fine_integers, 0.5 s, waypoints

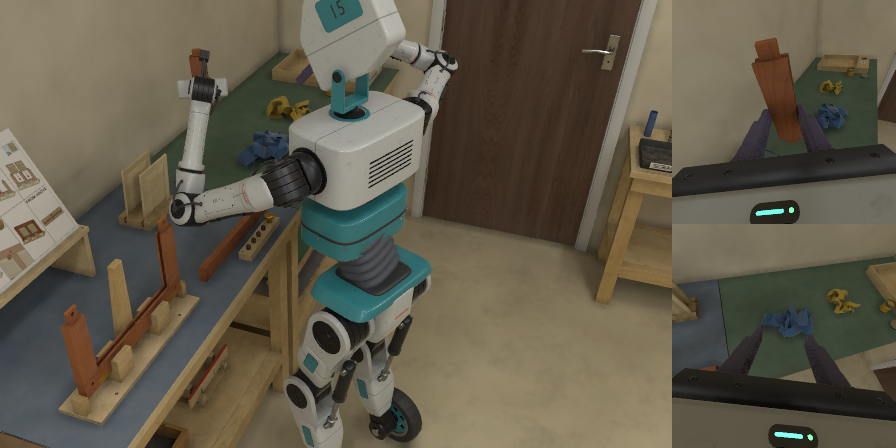R 494 -302 377, 70 0 -72, 0 -100 0, 72. L 582 50 420, 76 -55 -35, -59 -81 0, 45. Base. Camera -910 1166 1194, 54 -62 -56, -74 -67 2
49360,-30230,37670,-29067,-18,-11805,7158,58239,5008,42050,22162,-7254,15314,4515,0,0,0

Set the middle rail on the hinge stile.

49351,-30233,37676,-29132,178,-11794,7158,58227,5000,42073,22184,-7235,15294,3522,0,1,254
